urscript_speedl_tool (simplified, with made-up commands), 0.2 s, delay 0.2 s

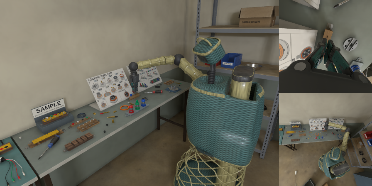R -82 655 1641, 0 100 -1, 73 0 -69, 4. Base. Camera 735, -2 39 92, 100 6 0

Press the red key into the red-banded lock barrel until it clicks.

speedl(in_tool([-0.158, 0.138, -0.105, 0.00, 0.00, 0.00]), a=5)
rq_move(255)
set_base([0.000, 0.000, 0.00])
